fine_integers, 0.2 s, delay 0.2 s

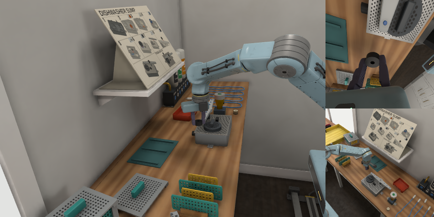R 604 15 130, -1 -1 -100, -90 -43 1, 29. Camera 408 931 572, 34 -86 -37, -94 -33 -9
60373,1507,12960,26476,-16630,10,2894

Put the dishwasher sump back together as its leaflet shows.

60104,-8834,15275,28206,-13411,133,1932
